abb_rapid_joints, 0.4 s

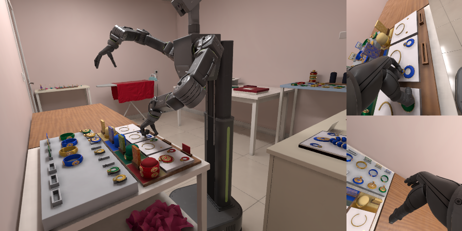R joints 127 47 -113 112 81 -69 67, 531 -166 375, 0 0 -100, 100 0 0, 81, tips 13 -10 103, 18 89 104, 3 90 105, -11 90 102, -24 88 86. L joints 51 41 -99 117 23 -56 54, 358 59 -9, -10 9 -99, -75 65 14, 29, tips 13 -11 91, 13 -67 91, 6 -37 62, -8 -34 56, -18 -33 50. Torso joints 812. Base. Camera 554 1036 378, -31 -91 -27, -94 34 -5
T_ROB_R: MoveAbsJ [127.1,46.7,-113.2,112.3,80.8,-68.7,67.3], vmax, fine, tool0;
T_ROB_R: g_MoveTo 80.6;
T_ROB_R: Set_thumb [12.5,-10.4,103.3];
T_ROB_R: Set_index [17.7,89.0,104.3];
T_ROB_R: Set_middle [3.3,89.6,105.3];
T_ROB_R: Set_ring [-10.5,89.9,102.2];
T_ROB_R: Set_little [-23.7,87.8,85.8];
T_ROB_L: MoveAbsJ [51.0,40.9,-98.7,117.5,22.7,-56.3,53.6], vmax, fine, tool0;
T_ROB_L: g_MoveTo 28.8;
T_ROB_L: Set_thumb [13.1,-10.7,90.8];
T_ROB_L: Set_index [13.0,-67.5,91.0];
T_ROB_L: Set_middle [5.6,-36.8,62.2];
T_ROB_L: Set_ring [-7.9,-33.5,55.8];
T_ROB_L: Set_little [-18.2,-32.8,49.7];
Set_torso [812.4];
Set_base [0.0,0.0,0.0];

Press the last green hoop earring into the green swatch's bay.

T_ROB_R: MoveAbsJ [127.1,46.7,-113.2,112.3,80.9,-68.7,67.3], vmax, fine, tool0;
T_ROB_L: MoveAbsJ [56.5,48.3,-96.7,122.4,30.5,-55.0,48.4], vmax, fine, tool0;
T_ROB_L: g_MoveTo 31.8;
T_ROB_L: Set_thumb [13.1,-8.8,90.8];
T_ROB_L: Set_index [13.0,-70.3,90.9];
T_ROB_L: Set_middle [5.6,-36.8,62.3];
T_ROB_L: Set_ring [-8.0,-33.4,55.8];
T_ROB_L: Set_little [-18.1,-32.8,49.7];
Set_base [-0.2,0.2,0.0];
